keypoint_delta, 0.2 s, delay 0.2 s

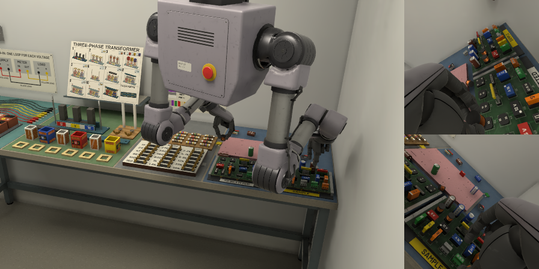R 438 688 1283, 0 100 1, 5 -1 100, 18, tips 15 23 124, 23 70 125, 5 43 74, -11 40 66, -27 38 60. L 115 710 1513, 1 100 -1, -100 1 -1, 13, tips 15 -32 124, 22 -60 126, 5 -59 125, -12 -43 56, -28 -40 50. Base. Camera 844, 1 42 91, 100 -3 0

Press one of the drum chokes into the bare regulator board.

R500500500500500495500500504t501500500i500500500m500500499r500500500l500500500 L498574497512500499486500498t504469487i498521490m500516492r500500500l500501501 B500500500
